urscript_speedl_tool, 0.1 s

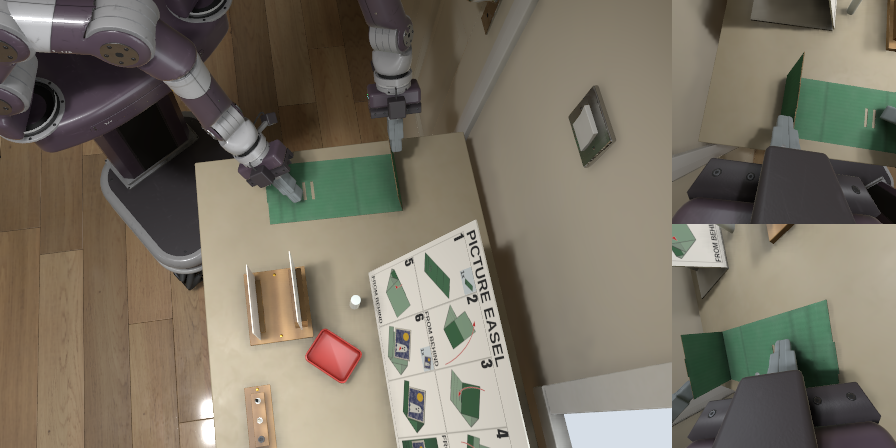R -50 1121 451, 58 74 -34, -81 58 -10, 0. L 150 1051 532, 13 84 -53, -99 8 -11, 0. Base. Camera 1140, 3 95 33, 100 -3 0

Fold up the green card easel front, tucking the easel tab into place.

speedl(in_tool([0.001, 0.003, -0.005, 0.00, 0.00, 0.00]), a=5) # right
rq_move(255) # right
speedl(in_tool([-0.082, -0.039, 0.146, -0.31, 0.00, -0.21]), a=5) # left
rq_move(255) # left
set_base([0.000, 0.000, 0.00])
